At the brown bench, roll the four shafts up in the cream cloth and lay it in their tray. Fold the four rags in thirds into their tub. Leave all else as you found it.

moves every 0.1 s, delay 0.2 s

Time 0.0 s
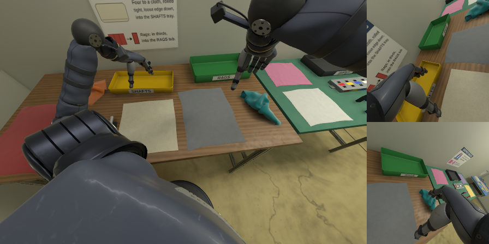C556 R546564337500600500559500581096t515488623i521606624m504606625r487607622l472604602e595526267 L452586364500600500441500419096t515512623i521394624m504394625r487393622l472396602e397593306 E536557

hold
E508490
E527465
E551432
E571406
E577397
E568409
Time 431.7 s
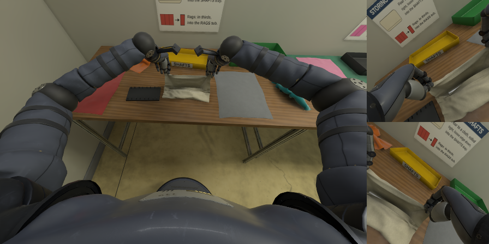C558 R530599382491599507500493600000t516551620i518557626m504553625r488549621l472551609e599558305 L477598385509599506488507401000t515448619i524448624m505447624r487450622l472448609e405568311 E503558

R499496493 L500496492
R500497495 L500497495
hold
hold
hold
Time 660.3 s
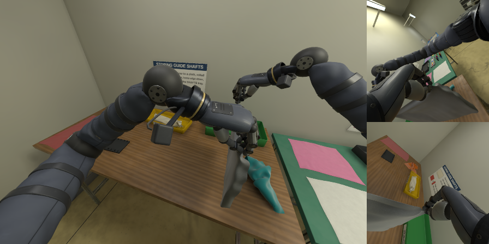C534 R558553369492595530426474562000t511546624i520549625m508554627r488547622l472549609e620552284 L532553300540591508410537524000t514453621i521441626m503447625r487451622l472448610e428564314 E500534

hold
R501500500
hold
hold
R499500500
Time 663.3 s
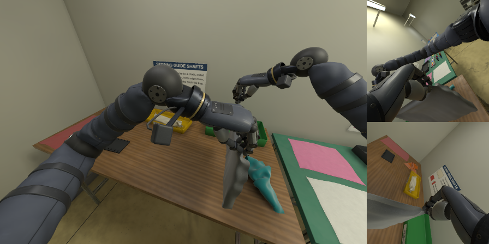C534 R558553369492595530426474562000t511546624i520549625m508554627r488547622l472549609e620552284 L532553300540591508410538524000t514453621i521441626m503447625r487451622l472448610e428564314 E500534

hold
hold
R504503502 L503503500
R507506503500499500500 L507506501
R509508503 L509508502
R509508503500499500500 L509508502
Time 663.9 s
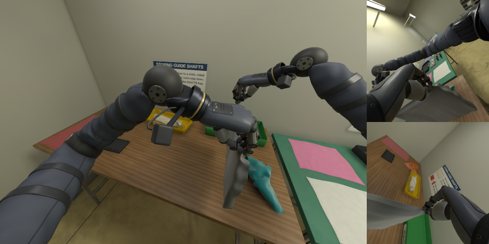C534 R559554370492595530426474562000t511546624i520549625m508554627r488547622l472549609e620553284 L533554300540591508410538524000t514453621i521441626m503447625r487451622l472448610e429565314 E500534

R509509502501498500500 L507508501
R507509502 L506509501
R504511502500499500500m497486493 L504512501
R502513501 L502514500
R500516501 L499515501
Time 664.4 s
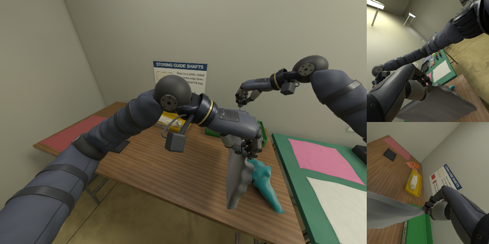C534 R563559371491595530424474560000t511546623i520549625m507554627r488547622l472549609e621555283 L537559301540591508410537524000t514453621i521441626m503447625r487451622l472448610e431568314 E500534

R497516501 L497515501
R495516502500500499500t510529485 L495516501
R493516503499500499500 L493516502
R491517503498500498500 L491517503
R488518504 L489518504
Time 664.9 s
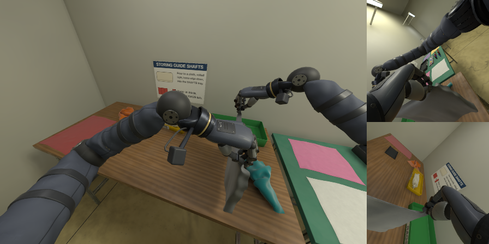C534 R562567372491595529424475560000t508547623i520546624m502553627r488547622l472549609e621559282 L536567302540591508410538524000t514453621i521441626m503447625r487451622l472448610e428574313 E500534

R485517505499500498500 L486518505
R483518506499500498500e492501510 L484518505
R482518506498500498500 L483518505500501501500
R483519506498500497500 L482519506
R482519507 L482519507500500501500
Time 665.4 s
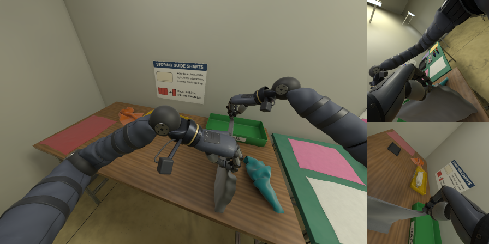C534 R556576374494596526423479560000t508547623i520546624m502553627r488547622l472549609e619560286 L530576304540591508410538524000t514453621i521441626m503447625r487451622l472448610e421580309 E500534

R481519507499500498500 L482519507
R482518507499500498500 L482519506500500501500
R482519506499500498500 L481519506
R481519506499500498500 L482518506500500501500
R481519507498500498500 L482518506
